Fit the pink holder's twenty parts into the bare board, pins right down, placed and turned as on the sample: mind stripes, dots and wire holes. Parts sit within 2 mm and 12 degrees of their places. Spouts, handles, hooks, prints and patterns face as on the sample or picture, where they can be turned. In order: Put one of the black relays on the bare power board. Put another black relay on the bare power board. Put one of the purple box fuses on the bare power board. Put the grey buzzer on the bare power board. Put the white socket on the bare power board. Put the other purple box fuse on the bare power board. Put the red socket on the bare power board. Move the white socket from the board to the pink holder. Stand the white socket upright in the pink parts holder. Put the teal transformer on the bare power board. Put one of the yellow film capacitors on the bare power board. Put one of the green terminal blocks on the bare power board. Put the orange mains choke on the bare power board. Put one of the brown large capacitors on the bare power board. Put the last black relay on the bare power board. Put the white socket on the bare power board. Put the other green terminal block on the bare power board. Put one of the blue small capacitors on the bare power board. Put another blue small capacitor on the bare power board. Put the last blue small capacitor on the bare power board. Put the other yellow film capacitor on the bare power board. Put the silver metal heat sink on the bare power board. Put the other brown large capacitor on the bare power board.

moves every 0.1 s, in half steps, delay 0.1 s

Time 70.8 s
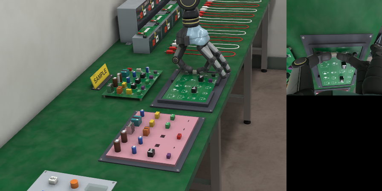C527 R530681642503600491592494460012t500480657i530613666m500516660r470613666e602523641

R500498500e499498498
R501494502
hold
hold
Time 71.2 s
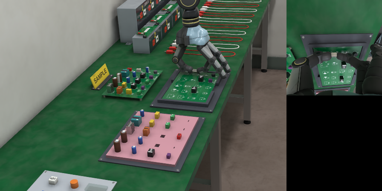C527 R530681642503600491592494460013t500480657i530613666m500516660r470613666e602523640

hold
hold
hold
R500502500
Re508508510
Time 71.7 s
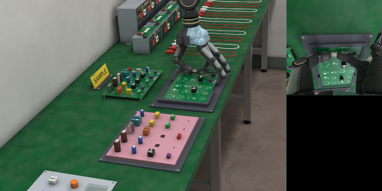C527 R530681642503600491592494460013t500480657i530613666m500516660r470613666e602523641

R500504500e511512515
R501506502e511514515
Re505508509
hold
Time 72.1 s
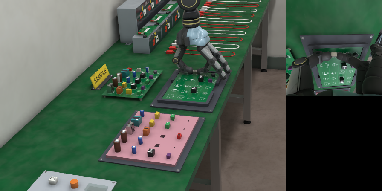C527 R530682642503600491592494460013t500480657i530613666m500516660r470613666e604526643

hold
R500500500
hold
hold
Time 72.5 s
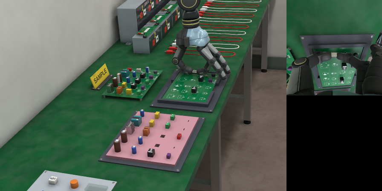C527 R530682642503600491592494460013t500480657i530613666m500516660r470613666e604526643

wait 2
Rt500501500m500499500
Rt500500501m500499500
Rt500499500m500501500
hold
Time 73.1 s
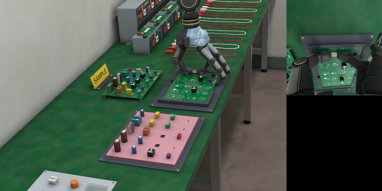C527 R530682642503600491592494460013t500480658i530613666m500517660r470613666e604525643

Rt500498500m500502500
Rt500498500
Rt500497500m500502500
hold
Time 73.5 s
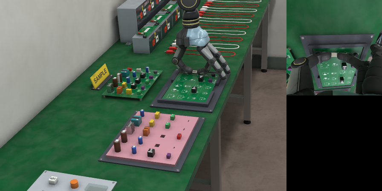C527 R530682642503600491592494460017t500478657i530613666m500519660r470613666e604526643

hold
R500498500t500498500
R499494498
R501484496t500499500i500503498r500503498
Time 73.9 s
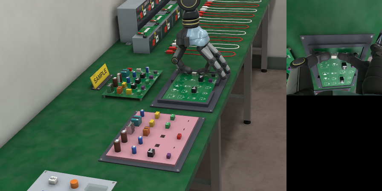C527 R530682642503600491592494460020t500476657i530613666m500520660r470613666e604525643

R497474484500506500500t500501501i500507495m500501500r500507495
R493464466500512500500i500508494r500508493
R484462440502520499500i500507494r500507494
R479466416502528499500i500506496r500505496
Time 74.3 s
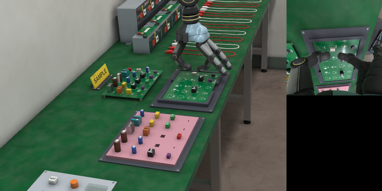C527 R529676637502600491589494455020t500477658i530619661m500520660r470620661e605521640

R475476397502534499500r500504497
R475488390500536500500i500502498
R474496389500538500500
R472498389502538499500
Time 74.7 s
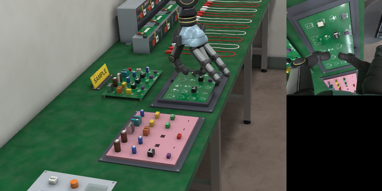C527 R524672613500600492573494431020t500477658i530623658m500521660r470625657e594511623

R472498389501538497500i500501499
R475500390499536498500
R475500392500536500500
R476500394500534500500e456490437
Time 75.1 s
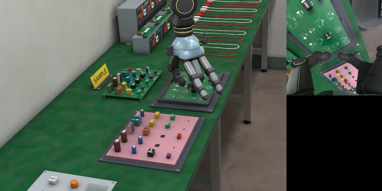C527 R518672590499600493551494414020t500477658i530625656m500521660r470625657e582506607

R475498392500534500500e463500457
R475500399499534498500e464506468
R475500399499534498500e459502452
R475500397500534500500e457498434
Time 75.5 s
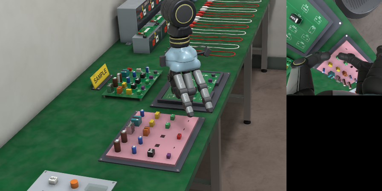C527 R513672568499600494528494404020t500477658i530625656m500521660r470625657e574506597

R475498397500536500500e460496423
R475498397499536498500
R474500395499534498500
R476500394500534500500
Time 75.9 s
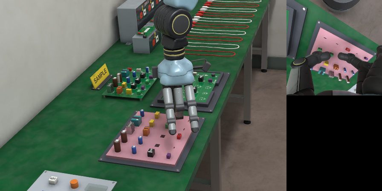C527 R508672546498600494502495400020t500477658i530625656m500521660r470625657e565506580

R476500394500536500500
R474502395500536500500
R475506397499536498500
R479514410499530498500
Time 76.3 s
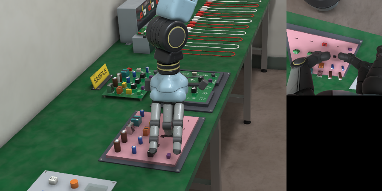C527 R503672527498600495479495402020t500477658i530625656m500521660r470625657e560506567

R483522430500522500500
R491528459498514501500
R496528480
R499522496
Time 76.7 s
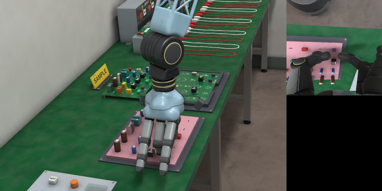C527 R500678514498600495465495407020t500477658i530625656m500521660r470625657e553511554

R500512500
hold
R501502502
hold
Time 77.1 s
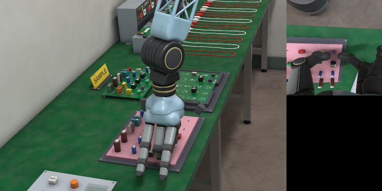C527 R500680514498600495465494406020t500477658i530625656m500521660r470625657e552512554

hold
hold
R502500499
R502502499502500499500
R502508499
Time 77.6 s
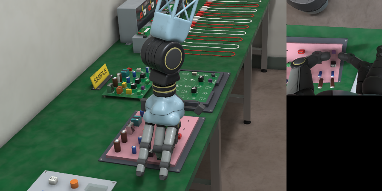C527 R500680514498600495465495406020t500477658i530625656m500521660r470625657e552513553

R502512499
R502512499500502500500
R502510499
R500508500500500500500
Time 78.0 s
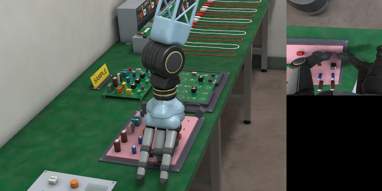C527 R501682513498600496464495407020t500477658i530625656m500521660r470625657e550514552

R500506500
hold
hold
hold
Rt500501500m500498500
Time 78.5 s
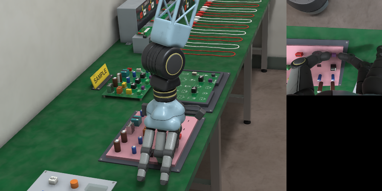C527 R501683513498600496464495407020t500477658i530625656m500521660r470625657e550514552

Rt500505500m500495500
Rm500495500
Rm500495500
Rt500503500m500495500
Rt500499500m500499499
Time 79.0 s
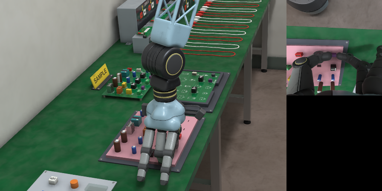C527 R501683513498600496465495407011t500481658i530625656m500516660r470625657e550514552

Rt500499499i500498502m500498498r500498502
Ri500497503r500496504
Rt500502499i500496504m500497499r500495504
Ri500494505r500496503
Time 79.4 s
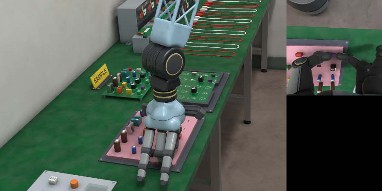C527 R501683513498600496465495407011t500480657i530623658m500514659r470622659e550514552

Ri500493506r500497503
Ri500493505r500495504
R500496500
R500490500i500497502r500498502
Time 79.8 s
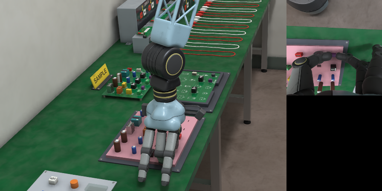C527 R501683513498600496465495407010t500481657i530615665m500514660r470617664e550514552

R500476500r500499501
R501466502
R503458510r500502498
R509456520
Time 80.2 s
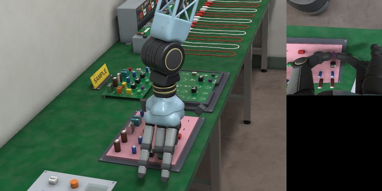C527 R500679513498600496465495407010t500481657i530613666m500514660r470615665e553512553

R516462543r500502499
R526474565r500497502
R533488588
R537496599
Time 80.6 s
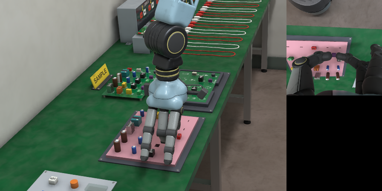C527 R504671524498600496465495407010t500481657i530613666m500514660r470615665e562505562

R541500605
R541500606
R541500606
R541500606
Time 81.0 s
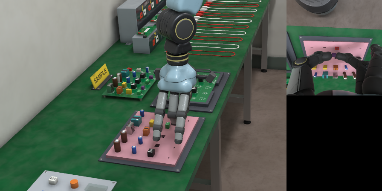C527 R512671543498600495465495407010t500481657i530613666m500514660r470614666e567502571

R539500607
R541500606
R541500605
R541500605
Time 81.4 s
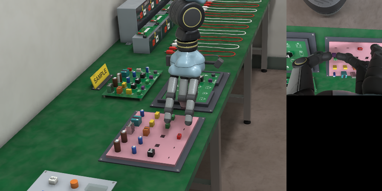C527 R520671566498600495465495407010t500481657i530613666m500514660r470614666e575500584

R539500605
R541502605
R539508599
R533516588502502499500
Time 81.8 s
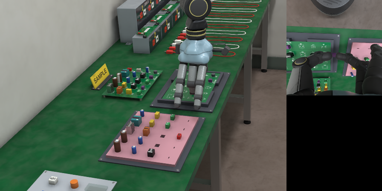C527 R529671590498600495465495407010t500481657i530613666m500514660r470614666e586500599

R524526566
R516532543
R509532520
R502528508
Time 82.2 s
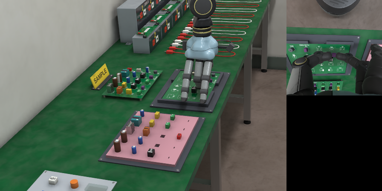C527 R534676602498600495464495407010t500481657i530613666m500514660r470614666e587503605

R500518500
R500510500500500500500
hold
hold
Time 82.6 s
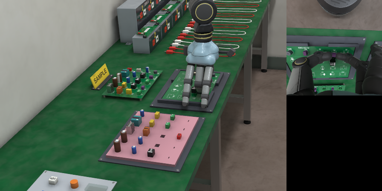C527 R534680603498600496464495407010t500481657i530613666m500514660r470614666e583505606

R499500498
hold
hold
hold
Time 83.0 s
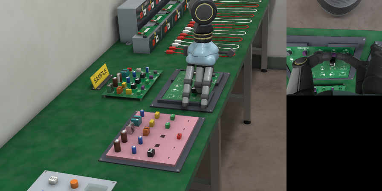C527 R534680603498600496464495407010t500481657i530613666m500514660r470614666e583505606

R500500500
R500504500500498500500
R500506500
R500506500
R500504500
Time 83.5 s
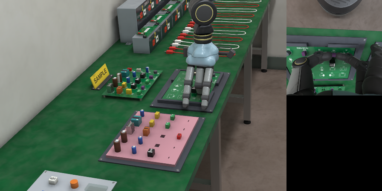C527 R534681603498600496465495407010t500481657i530613666m500514660r470614666e582506606

R500500500
hold
hold
hold
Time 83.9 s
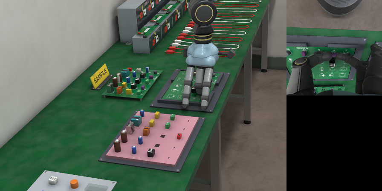C527 R534681603498600496465495407009t500482657i530613666m500514660r470614666e582506606

hold
hold
R502498499
R502496499
hold
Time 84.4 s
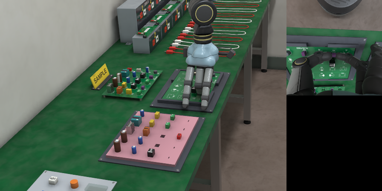C527 R534681603498600496465495407009t500482657i530613666m500514660r470614666e582506606

hold
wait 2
R501500502
R501502504497500499500
R501504502
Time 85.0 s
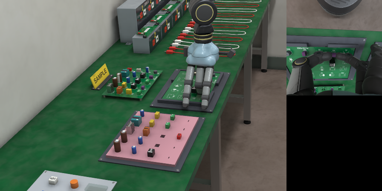C527 R534681603498600496465495407010t500482657i530613666m500514660r470614666e583506607

R500506500
R501506497
R500498500
hold
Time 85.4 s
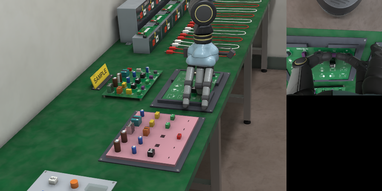C527 R534682603499600495465494407010t500482657i530613666m500514660r470614666e582507608

hold
hold
hold
hold
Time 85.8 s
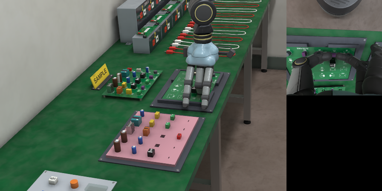C527 R534681603499600495465494407010t500481657i530613666m500514660r470614666e583506608

hold
R500502500
hold
R500504500
R500504500
R500504500
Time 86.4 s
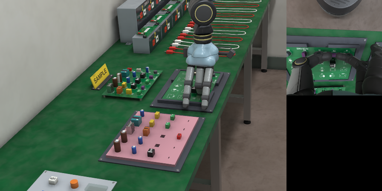C527 R534682603499600495465494407010t500481657i530613666m500514660r470614666e582507608

hold
hold
Rt500501500
Rm500499500
Rt500499500m500500501
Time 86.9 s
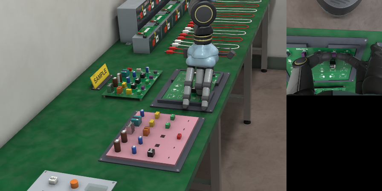C527 R534682603499600495465494407010t500481657i530613666m500515660r470614666e582507608

Rm500501500
hold
Rt500498500m500501499
Rt500498500m500502500
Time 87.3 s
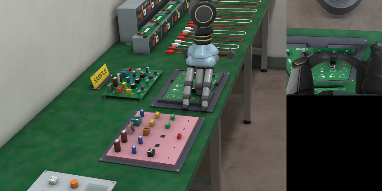C527 R534682603499600495465494407012t500481657i530613666m500516660r470614666e582507608

Rt500497500m500502500
Rt500497500
hold
Rt500498500
hold
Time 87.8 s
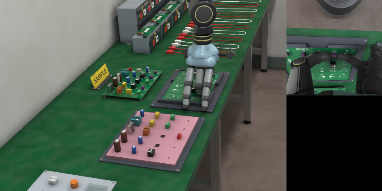C527 R534682603499600495465494407017t500477657i530613666m500518660r470614666e582507608

hold
R499492498t500500501
R499484496500502500500
R495472485500512500500t500502501i500504497m500501500r500504497
R488464468500524500500i500508494r500507494
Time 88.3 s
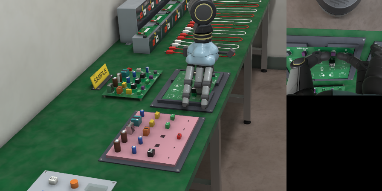C527 R534679602498600495462494408017t500477658i530614666m500518660r470614665e584505606

R478462446500538500500i500509493r500509493
R471470425500550500500i500507494r500507494
R468480416500556500500i500504496
R468488416500556500500i500503498r500502498e474488435
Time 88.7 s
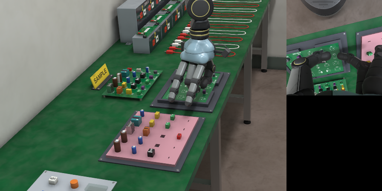C527 R528673588497600496433495426016t500479658i530623658m500519660r470623658e581499591

R469494418500556500500e475496449
R469498420498556501500r500501499e472500452
R466500416498556501500e471502451
R467500418500556500500e473504450
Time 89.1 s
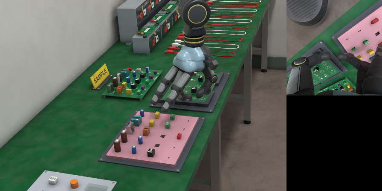C527 R522672571495600497409495459016t500479658i530625657m500519660r470624657e575499580

R469500418500556500500e473504450
R469500418501556502500e475504449
R467502418499556503500e473506450
R467504420498554501500e471510451
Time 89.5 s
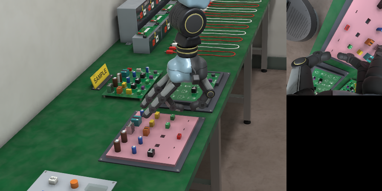C527 R515672553494600499400494498016t500479658i530625657m500519660r470624657e570500569

R471508423498552501500e470514453
R474516433500546500500e467518452
R480524446500538500500
R487528466501522502500
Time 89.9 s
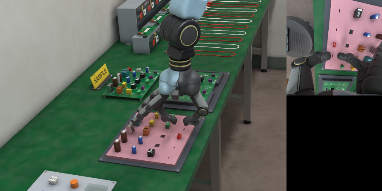C527 R510675540495600501404495529016t500479658i530625657m500519660r470624657e565502561

R496526487501510502500
R499516498
R500510500498500501500
hold
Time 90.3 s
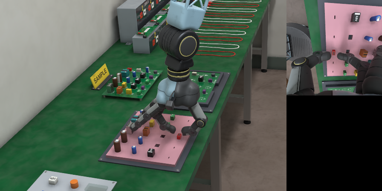C527 R509680537495600501407495536016t500479658i530625657m500519660r470624657e559506555

hold
hold
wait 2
R501502502
R501506502
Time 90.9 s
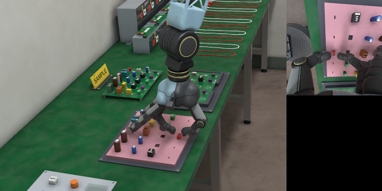C527 R509680537494600501407495536016t500479658i530625657m500519660r470624657e559506555

R499512503501498497500
R498514501
R500512500
R502508499
